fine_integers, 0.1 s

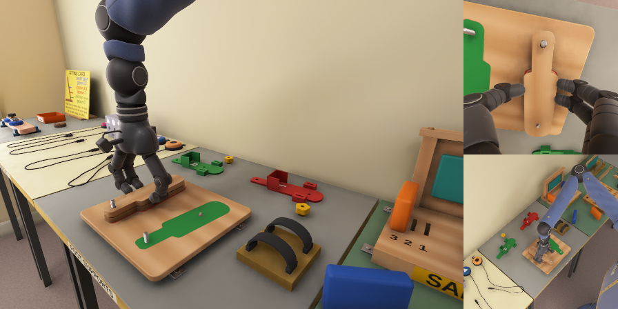R 625 -164 823, 1 0 -100, 23 97 0, 52, tips 0 -39 163, 15 36 163, -15 36 163. Camera 204 -547 1112, 88 34 -34, 36 -93 0
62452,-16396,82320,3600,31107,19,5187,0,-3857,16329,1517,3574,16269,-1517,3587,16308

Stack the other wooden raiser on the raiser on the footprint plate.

62428,-16398,82452,3596,31100,16,3690,0,-2702,15979,1517,2816,16075,-1517,2707,16073
